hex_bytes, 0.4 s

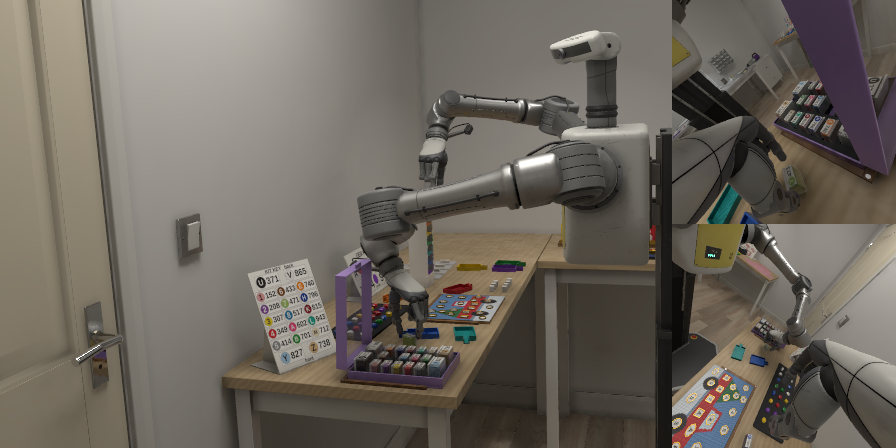R 275 264 2200, -1 100 -1, -44 -1 -90, 29, tips 13 19 134, 16 82 136, 7 47 80, -11 43 71. L 145 562 1810, 0 100 -1, -67 0 74, 29, tips 13 -19 134, 17 -82 136, 7 -47 80, -11 -43 71. Base. Camera 609, -1 16 99, 100 6 0

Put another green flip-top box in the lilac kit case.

800800800800800800B858008008008008008008008008008008008007F980288A800800800B81800800800800800800800800800800800800800800800
